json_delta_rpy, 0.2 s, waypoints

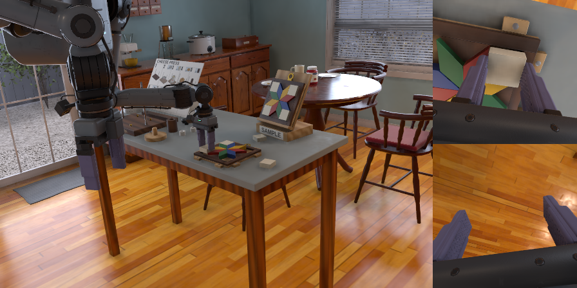R 356 -448 280, 0 0 -100, 0 100 0, 94. L 306 345 47, 0 0 -100, -86 51 0, 43. Base. Camera 806 -1134 607, -28 90 -34, 96 27 -7

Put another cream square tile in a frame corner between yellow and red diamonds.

{"left": {"position": {"x": 3.1, "y": 0.3, "z": -4.0}, "grip": 0.35}}
